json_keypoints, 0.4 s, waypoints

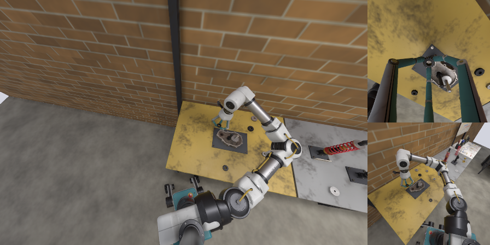R 494 -366 132, 1 0 -100, -31 -95 -1, 25, tips 0 -18 199, 17 9 199, -16 10 199. Base. Camera 204 -26 926, 43 -12 -90, -27 -96 0
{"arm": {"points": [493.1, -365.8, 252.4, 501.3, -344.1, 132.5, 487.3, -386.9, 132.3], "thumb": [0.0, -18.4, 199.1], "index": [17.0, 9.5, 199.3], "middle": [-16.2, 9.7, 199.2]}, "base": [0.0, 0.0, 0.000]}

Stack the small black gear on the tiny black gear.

{"arm": {"points": [407.3, -432.4, 262.6, 414.4, -418.5, 142.6, 400.9, -445.9, 142.5], "thumb": [0.0, -8.3, 196.4], "index": [2.8, 1.6, 194.1], "middle": [-2.1, 1.6, 193.8]}, "base": [-0.1, -0.1, 0.000]}
